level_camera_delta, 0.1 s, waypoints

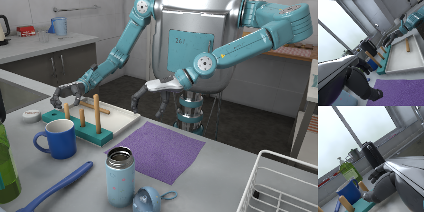R -308 398 794, 31 19 -93, -94 -8 -33, 38, tips 16 21 125, 21 73 125, 4 73 126. L -22 363 691, -33 94 -5, 93 34 17, 60, tips 15 -9 125, 21 -85 125, 4 -84 125. Base. Camera 479, 2 45 89, 100 -4 0

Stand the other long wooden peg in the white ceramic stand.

R527498552552476540496t500502500i500498500m500498500 L500500500500500500499t500500500i500500499m500500500 B500500500
